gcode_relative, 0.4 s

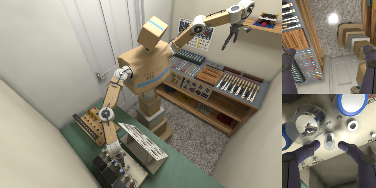R 351 -570 110, -2 1 -100, -95 32 2, 33, tips 0 -25 146, 0 25 146. L 388 436 697, 0 0 -100, 0 -100 0, 126, tips 0 75 146, 0 -74 147. Base. Camera 740 -588 1227, -56 37 -74, 61 79 -7

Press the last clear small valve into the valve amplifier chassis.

T1 G91 G1 X-0.2 Y-0.3 Z49.2
T2 G91 G1 X0.3 Y0.1 Z-0.1
